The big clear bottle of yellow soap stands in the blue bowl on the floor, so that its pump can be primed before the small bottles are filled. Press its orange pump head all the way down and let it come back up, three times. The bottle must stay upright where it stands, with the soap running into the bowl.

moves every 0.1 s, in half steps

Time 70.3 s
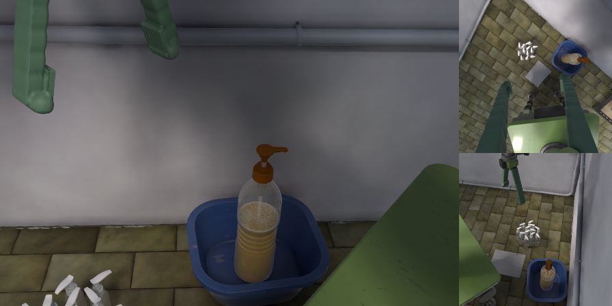C539 R471562357500600500566500575140e490386344

R500500500500500500460
R510506508500500500460
R526514523500500500460
R544524539
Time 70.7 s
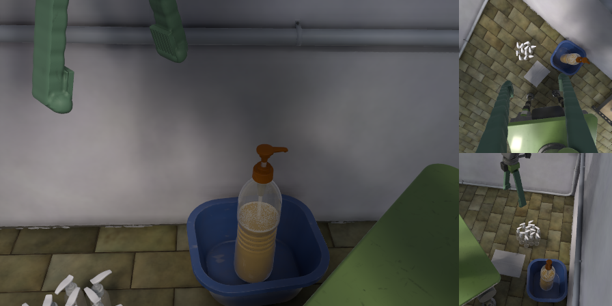C539 R475565361500600500566500575129e492387346

R557530552500500500460
R564534561500500500460
R563536565500500500460
R561536568502500500460
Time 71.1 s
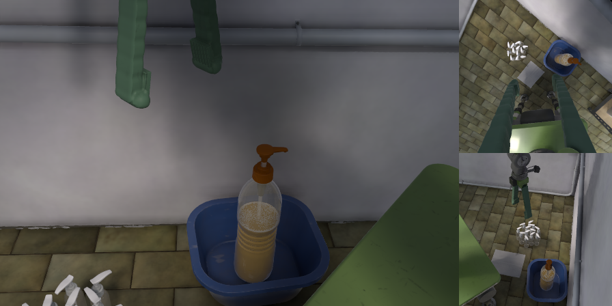C539 R487571372500600499566501575098e501394359

R561538566502500500460
R559538566502500500460
R558538571502500500460
R557540569502500500460
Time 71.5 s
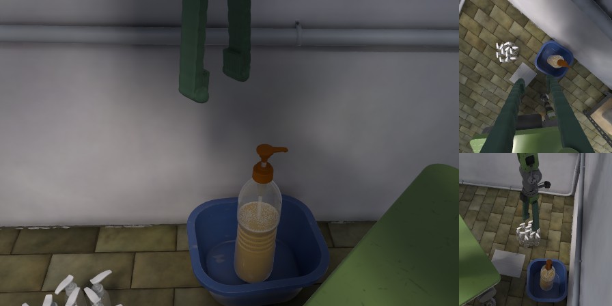C539 R500580387500600499566501575062e513403371

R555544569502500500460
R551546570502500500460
R551548568502500500460
R548552565504500499465
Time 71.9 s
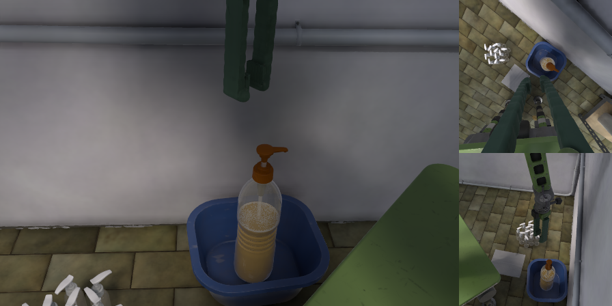C539 R512590403500600498566501575026e525415379

R544558564
R540566558
R537572553
R528574543
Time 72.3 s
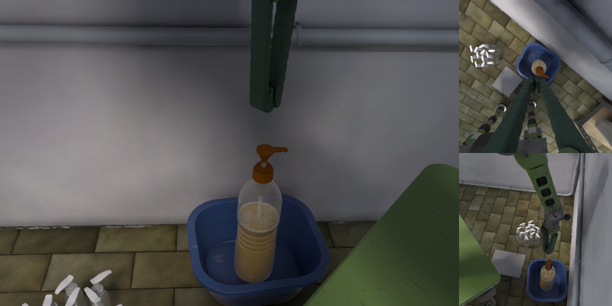C539 R521604415500600499566501575000e535433381

R519572530
R510562518
R504548507
R500530502
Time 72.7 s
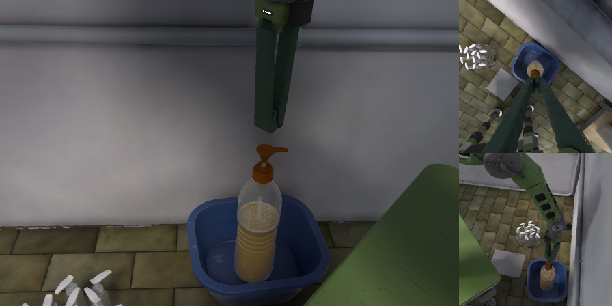C539 R524618420500600499566500575000e539450378

hold
hold
R499498502
hold
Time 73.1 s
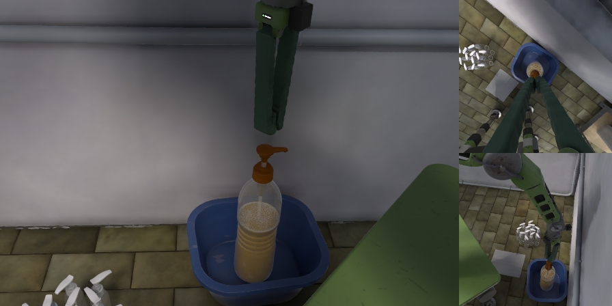C539 R524619420500600500566500575000e539451377

R500506500
R500520500e502522500
R500534500e500534500
R500536500e499534502
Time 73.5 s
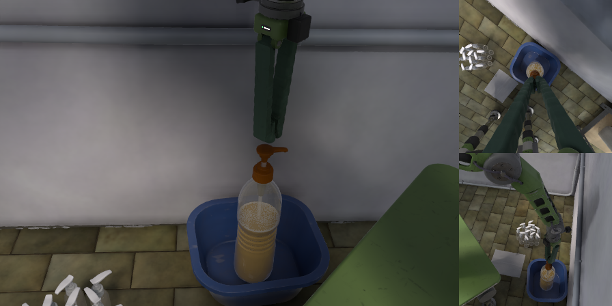C539 R524625420500600500566500575000e539456377

R498524500e499524502
Re499508502
R500502502
hold
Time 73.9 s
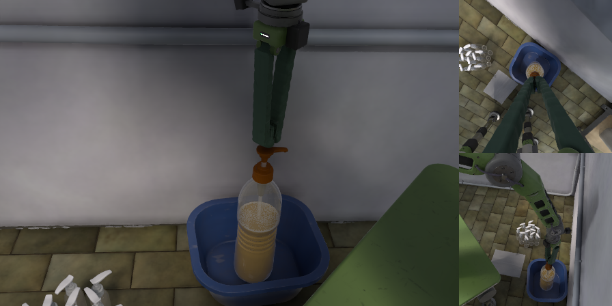C539 R523627420500600500566500575000e539458377

hold
hold
hold
R500504500
R500510500
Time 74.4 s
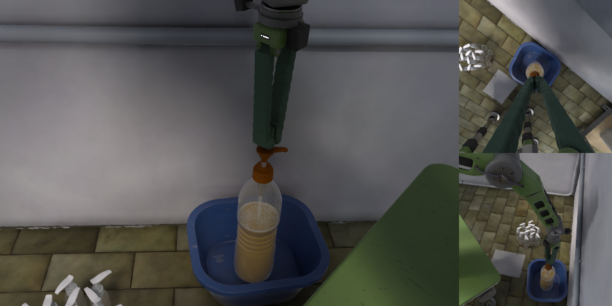C539 R524627420500600500566500575000e539459377

R500512500
R500512500
R500512498
R500512498
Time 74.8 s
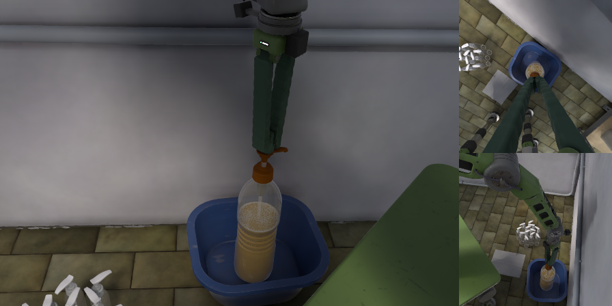C539 R523630420500600500566500575000e540463376

R500510500
R500512500
R500518500
R500520498
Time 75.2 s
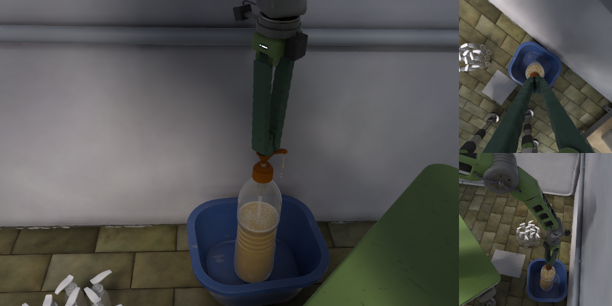C539 R523631420500600500566500575000e540465375

R500520498
R500520500
R501520498
R501522498
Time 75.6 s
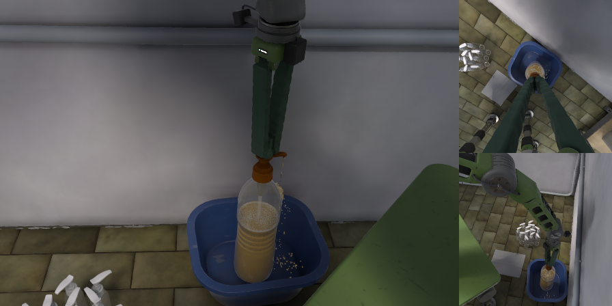C539 R523633420500600500566500575000e540468373

R501524498
R501524498
R501524498
R501526498
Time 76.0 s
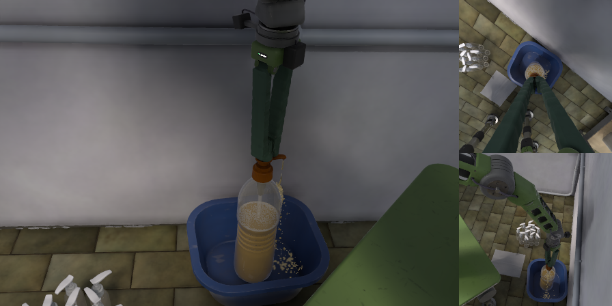C539 R523635421500600500566500575000e541471372

R501528496
R500502500500500500500
hold
hold
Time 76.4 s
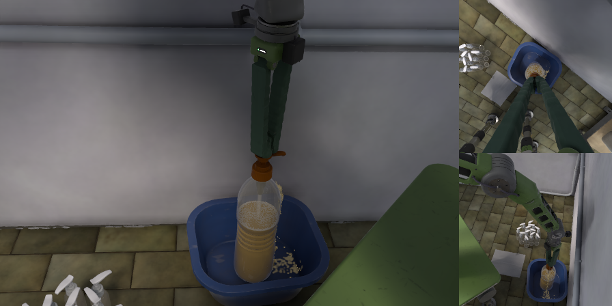C539 R523633421500600500566500575000e541470372

hold
hold
hold
R501502498
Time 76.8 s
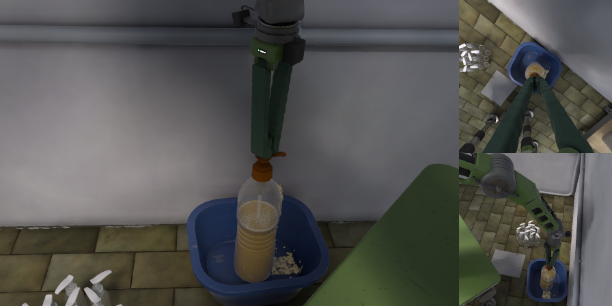C539 R523634421500600500566500575000e541470372

R501488498
R500480498
R500478498
R500486500
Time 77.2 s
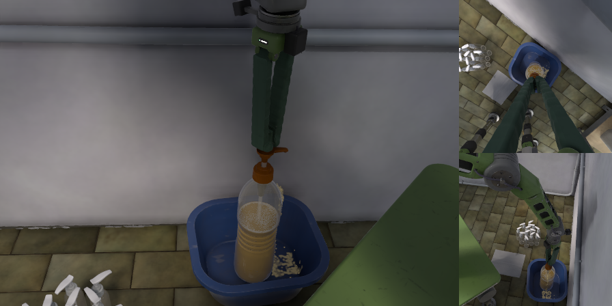C539 R523629421500600500566500575000e540463376

hold
hold
hold
R501510498
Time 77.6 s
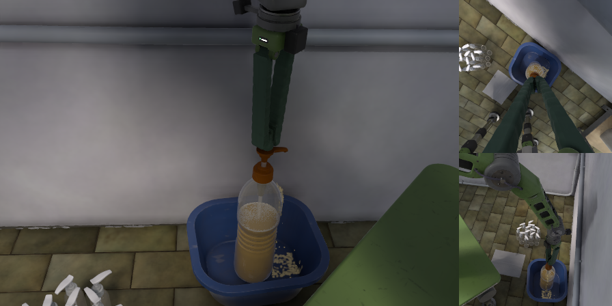C539 R523629421500600500566500575000e540462376

R503520495
R503526497
R501528498
R501532498
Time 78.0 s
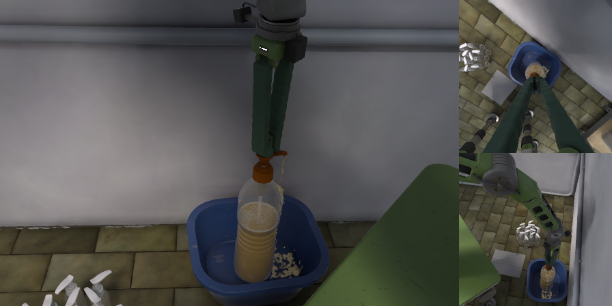C539 R523632421500600500566500575000e541467374

R501532498
R501530498
R501528496
R501524496
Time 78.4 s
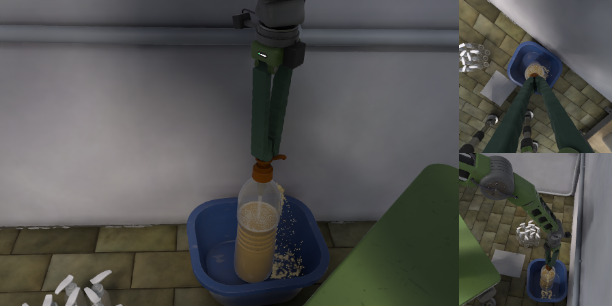C539 R523635421500600500566500575000e541472371

hold
R503512493
R503498493
R503480497
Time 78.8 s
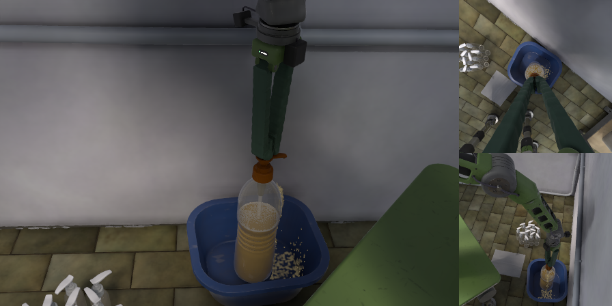C539 R523633421500600500566500575000e541469373

R501472498
R501478498
R501488498
R500502500
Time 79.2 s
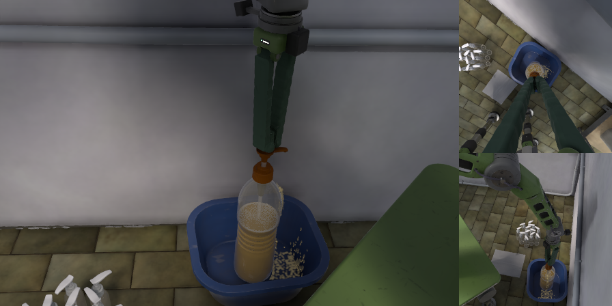C539 R524629420500600500566500575000e540462376

R500516500
R500524498
R500528500
R500532498
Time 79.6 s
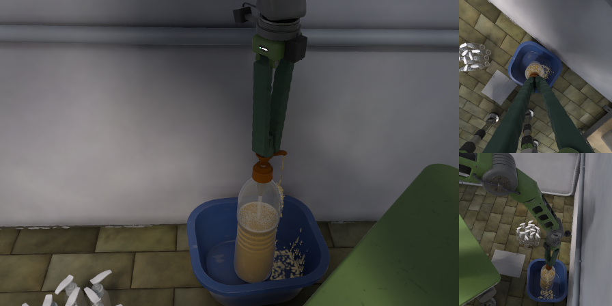C539 R524633421500600500566500575000e541467374

R501532498
R501528498
R501528498
R501524498
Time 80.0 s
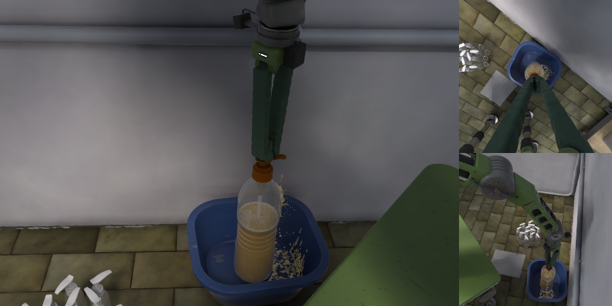C539 R524635421500600500566500575000e541472371

hold
R503512493
R503498493
R501480498
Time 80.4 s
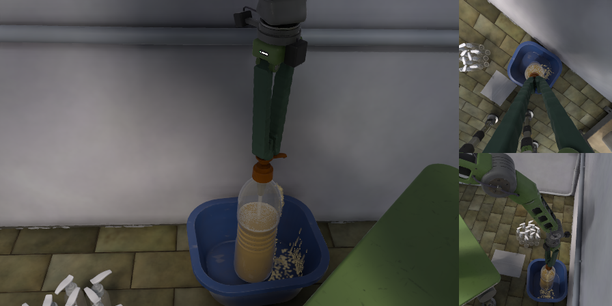C539 R524633420500600500566500575000e541469373

R500472498
R500478498
R500486500
R500492500
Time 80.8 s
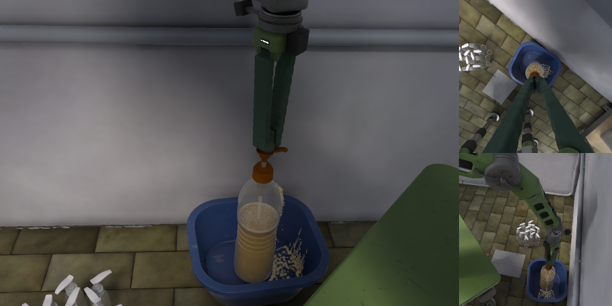C539 R524629420500600500566500575000e540462376

hold
hold
hold
R500474500500500500540
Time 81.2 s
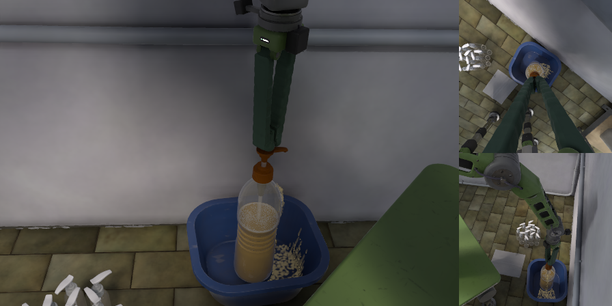C539 R524628420500600500566500575000e540461376

R500448498500500500540
R501424494500500500540
R502414483498500499540
R501410477498500499540
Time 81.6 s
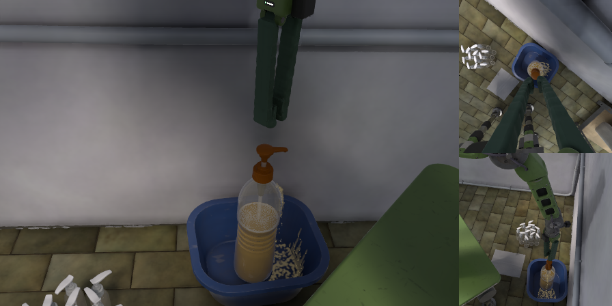C539 R524613419500600501566499575010e537442382

R501416471498500499540
R501432471498500499540
R500454475498500499540
R501478485496500501540
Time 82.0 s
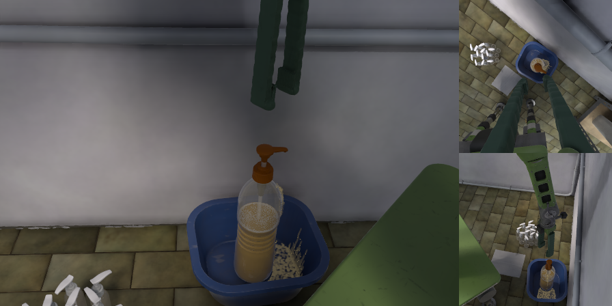C539 R524598413500600501566499575045e535424383

R501494496496500501540
R500500500498500499540
R500500500500500498540
R500500500500500500540
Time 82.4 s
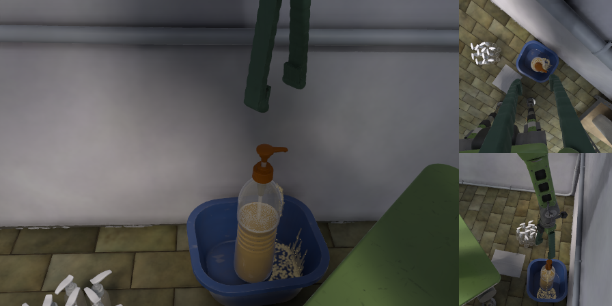C539 R524598412501600500566500575081e535423383

R500500500500500500540
R500500500500500500540
R500500500500500500540
R500500500500500500532
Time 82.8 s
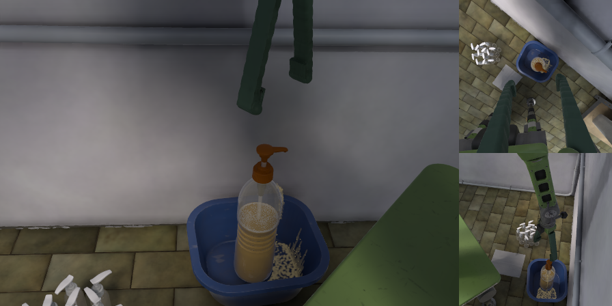C539 R524598412500600500566500575122e535423383

hold
hold
hold
hold
